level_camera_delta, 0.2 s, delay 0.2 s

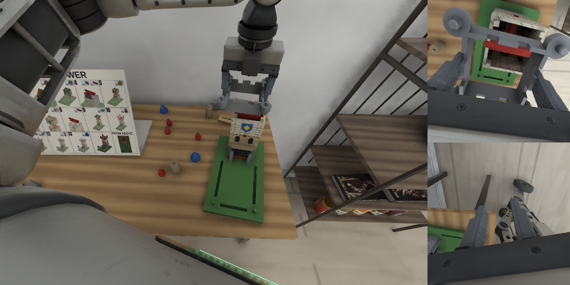R 399 286 57, 0 100 0, 27 0 -96, 33. L 77 249 338, 0 100 -1, 98 0 -20, 88. Base. Head 20 53. Camera 526, 0 79 61, 100 0 0

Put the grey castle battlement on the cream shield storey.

R500500500500500500500 L522520509501500499490 B500500500 E499500
